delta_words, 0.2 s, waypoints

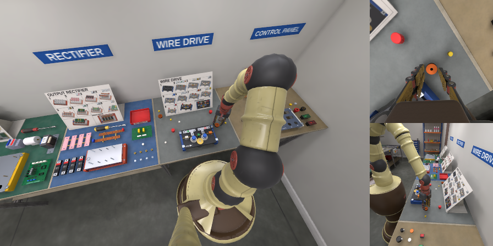R 262 835 497, 0 100 0, 92 1 -38, 41. Base. Camera 1730, 0 86 51, 100 0 0

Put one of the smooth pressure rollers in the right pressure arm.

R right 1 up 1 open 10 B500500500
